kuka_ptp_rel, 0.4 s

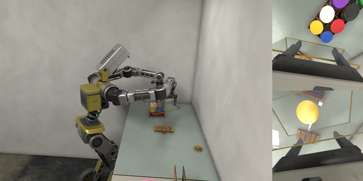R joints 105 44 -101 85 100 -90 -46, 504 -245 171, 0 0 -100, 100 -6 0, 104. L joints 104 -15 -108 40 116 -87 -40, 513 -95 170, 0 0 -100, 100 -6 0, 105. Torso joints 319. Base. Camera -627 -1559 938, 49 80 -35, 85 -52 2

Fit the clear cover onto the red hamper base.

R: PTP_REL {A1 0.00, A2 0.05, A3 0.00, A4 0.03, A5 0.00, A6 0.01, A7 -0.02}
R: GRIP(103.7)
L: PTP_REL {A1 0.00, A2 -0.05, A3 -0.01, A4 -0.05, A5 0.00, A6 -0.02, A7 0.01}
L: GRIP(104.4)
SET_base({forward 0.0, left 0.0, turn_left 2.77})
